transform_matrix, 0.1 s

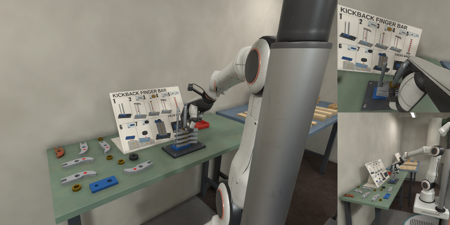R 497 -150 103, 6 30 -95, 94 -33 -5, 14, tips 26 41 155, 26 90 156, 9 65 89, -15 61 79, -31 59 72. Base. Camera -156 380 451, 79 -53 -30, -55 -84 2
matrix: 0.331 0.942 0.061 0.497 0.894 -0.333 0.300 -0.150 0.303 -0.045 -0.952 0.103; gripper: 0.014; thumb: 0.026 0.041 0.155; index: 0.026 0.090 0.156; middle: 0.009 0.065 0.089; ring: -0.015 0.061 0.079; little: -0.031 0.059 0.072
base: 0.000 0.000 0.000

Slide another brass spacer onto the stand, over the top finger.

matrix: 0.331 0.942 0.061 0.497 0.893 -0.333 0.302 -0.152 0.304 -0.046 -0.951 0.115; gripper: 0.027; thumb: 0.024 0.031 0.156; index: 0.024 0.100 0.156; middle: 0.009 0.064 0.097; ring: -0.015 0.060 0.081; little: -0.031 0.058 0.074
